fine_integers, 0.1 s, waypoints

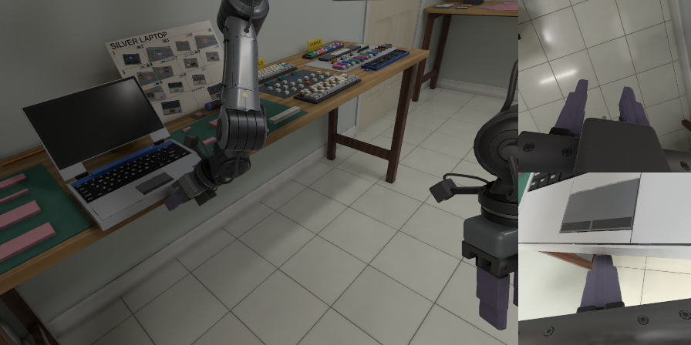R 603 -294 -14, 28 -73 -62, -94 -8 -33, 0. L 646 333 69, 21 22 -95, 72 -69 0, 41. Base. Camera 989 216 446, -69 -46 -55, -51 86 -8
60278,-29433,-1444,17559,-18768,11514,0,64623,33329,6884,-27456,-11738,-4343,4102,0,0,0

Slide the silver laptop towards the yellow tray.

60057,-30231,-50,17543,-18782,11512,8,64662,33415,6923,-27536,-11553,-4312,4102,-1,-1,-4
